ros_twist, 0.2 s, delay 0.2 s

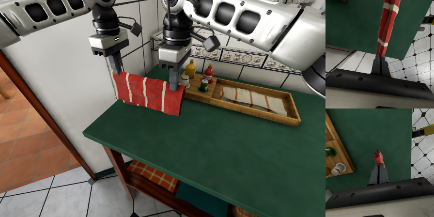R 471 80 928, 0 0 -100, -99 16 1, 2. L 504 281 928, 0 0 -100, -99 16 0, 2. Base. Head 15 42. Camera 121 22 1155, 72 19 -67, 26 -97 0

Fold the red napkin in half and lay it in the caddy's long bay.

right_twist: {linear: {x: 0.001, y: -0.006, z: 0.000}, angular: {x: 0.00, y: 0.00, z: 0.00}}
right_gripper: {position: 0.003}
left_twist: {linear: {x: 0.003, y: -0.002, z: 0.000}, angular: {x: 0.00, y: 0.00, z: 0.00}}
left_gripper: {position: 0.003}
cmd_vel: {linear: {x: 0.000, y: 0.000}, angular: {z: -0.46}}
head: {pan: 0.00, tilt: 0.00}
